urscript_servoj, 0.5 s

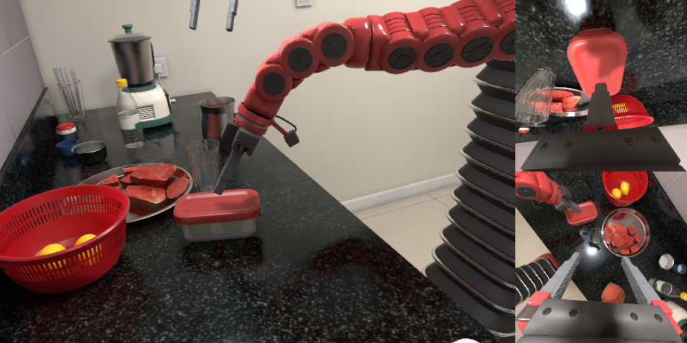R joints 69 31 -34 11 20 -37 141, 688 -235 380, 32 29 -90, 75 -66 6, 80. L joints 30 20 -28 6 -28 -21 4, 768 15 102, 47 -14 -87, 29 96 1, 0. Torso joints 861. Camera 917 690 462, -29 -85 -44, -93 35 -6
servoj([1.2063, 0.5348, -0.5967, 0.1851, 0.3515, -0.6506, 2.4607]) # right
rq_move(0) # right
servoj([0.5233, 0.3417, -0.4913, 0.0977, -0.4900, -0.3713, 0.0664]) # left
rq_move(255) # left
set_torso([0.861])

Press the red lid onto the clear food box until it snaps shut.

servoj([1.2000, 0.5340, -0.5944, 0.1858, 0.3487, -0.6513, 2.4607]) # right
servoj([0.3979, 0.2785, -0.5153, 0.2611, -0.6257, -0.5166, -0.1684]) # left
rq_move(103) # left
